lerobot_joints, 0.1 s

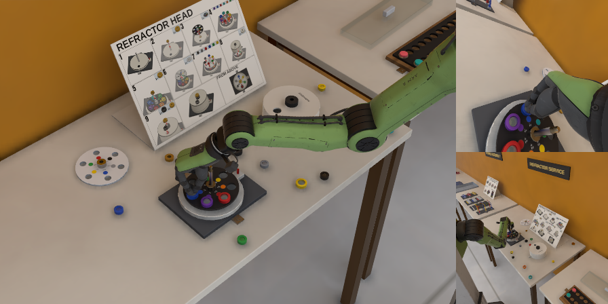R joints 30 12 70 -64 17, 646 -288 61, 1 0 -100, 94 -34 1, 0, tips 14 41 124, 23 49 125, 6 49 125, -10 40 64. Torso joints 827. Base. Camera 793 826 1286, -15 -70 -70, -98 20 1
{"j1.pos": 29.6, "j2.pos": 12.0, "j3.pos": 69.7, "j4.pos": -63.5, "j5.pos": 17.3, "grip.pos": 0, "thumb_x.pos": 14.3, "thumb_y.pos": 41.1, "thumb_z.pos": 124.2, "index_x.pos": 23.1, "index_y.pos": 49.1, "index_z.pos": 125.1, "middle_x.pos": 6.0, "middle_y.pos": 49.5, "middle_z.pos": 124.8, "ring_x.pos": -9.8, "ring_y.pos": 40.5, "ring_z.pos": 64.3, "t1.pos": 826.8, "forward.pos": 0.0, "left.pos": 0.0, "turn_left.pos": 0.0}

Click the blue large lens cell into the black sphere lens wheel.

{"j1.pos": 30.0, "j2.pos": 11.7, "j3.pos": 65.9, "j4.pos": -60.7, "j5.pos": 17.2, "grip.pos": 0, "thumb_x.pos": 16.6, "thumb_y.pos": 57.7, "thumb_z.pos": 117.4, "index_x.pos": 21.4, "index_y.pos": 42.2, "index_z.pos": 122.3, "middle_x.pos": 5.4, "middle_y.pos": 42.5, "middle_z.pos": 121.2, "ring_x.pos": -9.8, "ring_y.pos": 40.5, "ring_z.pos": 61.3, "t1.pos": 826.2, "forward.pos": 0.0, "left.pos": 0.0, "turn_left.pos": 0.0}
